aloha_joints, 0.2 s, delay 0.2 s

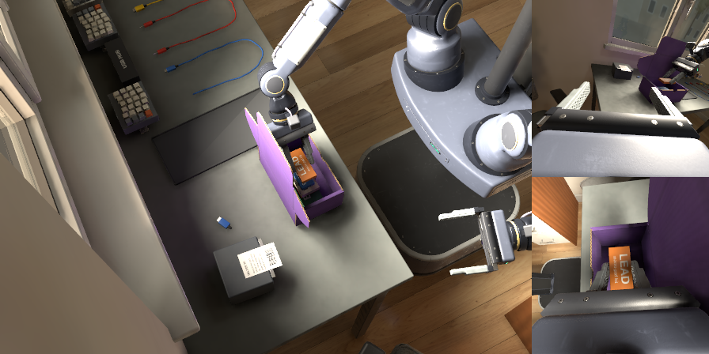R joints -16 44 -13 85 35 55 76, 535 -19 110, 0 63 -78, 100 0 0, 39. L joints 71 16 3 140 89 78 14, 354 329 164, 93 -35 -7, -34 -93 14, 110. Torso joints 430. Base. Camera 855 556 1431, -16 -40 -90, -89 45 -4
[1.231, 0.271, 0.060, 2.445, 1.560, 1.353, 0.241, 1.00, -0.280, 0.763, -0.225, 1.483, 0.604, 0.953, 1.326, 0.35, 0.430, 0.000, 0.000, 0.000]

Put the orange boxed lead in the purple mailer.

[1.232, 0.271, 0.059, 2.445, 1.560, 1.353, 0.241, 1.00, -0.235, 0.831, -0.201, 1.500, 0.632, 0.886, 1.251, 0.33, 0.430, 0.000, 0.000, 0.000]
